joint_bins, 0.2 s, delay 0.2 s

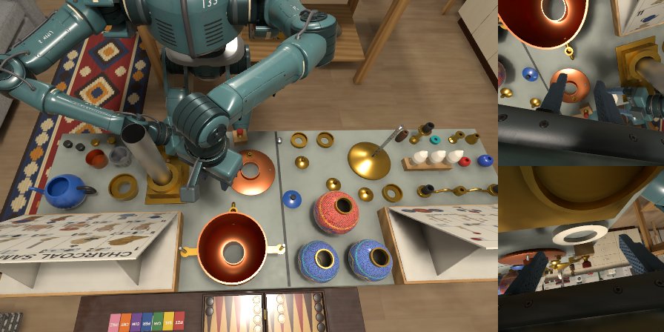R joints 85 41 -111 115 -60 30 -59, 332 7 39, -20 74 -64, -97 -26 1, 104. L joints 111 12 -99 59 -71 97 16, 558 77 255, 1 0 -100, -50 -87 -1, 40. Torso joints 275. Base. Camera 777 129 770, -43 4 -90, 3 100 2

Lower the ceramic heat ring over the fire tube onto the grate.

126 120 124 125 123 121 133 241 128 128 128 128 128 128 128 93 128 128 128 128
